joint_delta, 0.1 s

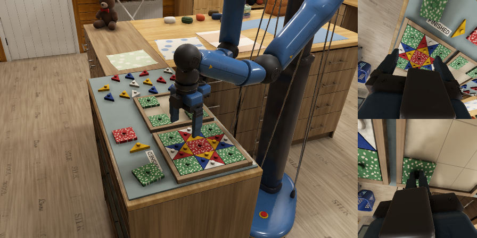R joints -23 -2 111 0 -109 19, 391 -87 922, 0 0 -100, 7 -100 0, 12. L joints -10 39 76 0 -114 10, 632 118 1052, 0 0 -100, 0 -100 0, 94. Torso joints 776. Base. Camera 1186 752 1610, -54 -65 -54, -77 63 2

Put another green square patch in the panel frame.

R498500500500500502511 L500500501500500500500 B500500500
